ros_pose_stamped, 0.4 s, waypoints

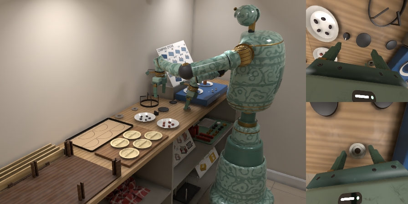R 389 122 894, 25 3 -97, 13 -99 0, 67. L 546 232 993, 0 -1 -100, -13 -99 1, 91. Base. Camera -263 2016 1706, 40 -84 -37, -90 -43 0
right_pose: {position: {x: 0.3895, y: 0.1216, z: 0.8940}, orientation: {x: -0.990, y: -0.065, z: -0.129, w: 0.008}}
right_gripper: {position: 0.0673}
left_pose: {position: {x: 0.5455, y: 0.2321, z: 0.9933}, orientation: {x: 0.998, y: -0.063, z: 0.002, w: 0.003}}
left_gripper: {position: 0.0913}
base: {forward: 0.0000, left: 0.0000, turn_left: 0.000}

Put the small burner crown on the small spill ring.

right_pose: {position: {x: 0.3895, y: 0.1206, z: 0.8761}, orientation: {x: -0.989, y: -0.068, z: -0.133, w: 0.010}}
left_pose: {position: {x: 0.5455, y: 0.2322, z: 0.9934}, orientation: {x: 0.998, y: -0.063, z: 0.002, w: 0.004}}
